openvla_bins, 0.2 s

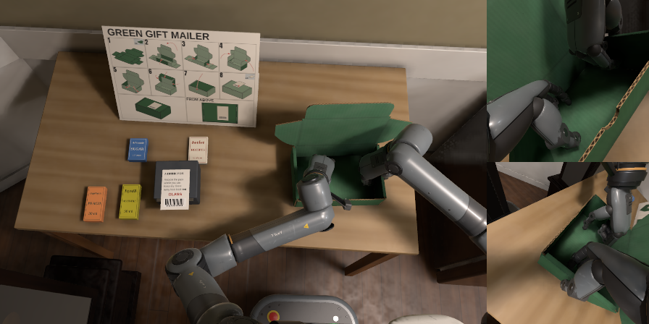R 379 48 1231, 37 31 87, -93 18 33, 0, tips 17 37 122, 25 57 122, 6 46 65, -14 44 58. L 223 47 1253, 3 34 94, -31 90 -31, 36, tips 15 -10 123, 27 -82 124, 6 -44 73, -13 -40 65. Base. Camera 1213, -2 -35 -94

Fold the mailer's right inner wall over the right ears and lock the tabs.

128 129 132 128 128 128 0 128 128 128 129 127 128 128 128 128 128 128 128 128 128 128 128 128 128 93 128 128 128 128 128 128 128 128 128 128 128 128 128 128 128
